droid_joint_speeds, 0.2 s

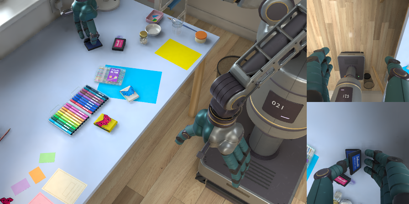R joints 65 56 -31 46 27 67 30, 245 -1032 786, 4 7 -100, -47 -88 -8, 47, tips 0 -38 232, 37 37 235, 0 37 235, -37 37 235. L joints -47 48 -25 93 1 51 117, 640 -130 985, 0 0 -100, 0 -100 0, 202, tips 0 120 232, 37 -117 234, 0 -117 234, -37 -117 234. Torso joints 74. Camera 1216 7 2005, -51 -33 -79, -56 83 1

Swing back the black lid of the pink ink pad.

[-0.42, -0.31, -0.27, 0.73, -0.21, -0.76, 0.11, 0.74, 0.000, -0.005, -0.002, 0.000, 0.000, 0.000, 0.000, 0.000, 0.000, 0.000, 0.000, 0.000, 0.00, 0.00, 0.00, 0.00, 0.00, 0.00, 0.00, 0.00, 0.000, 0.000, 0.000, 0.000, 0.000, 0.000, 0.000, 0.000, 0.000, 0.000, 0.000, 0.000, 0.000]
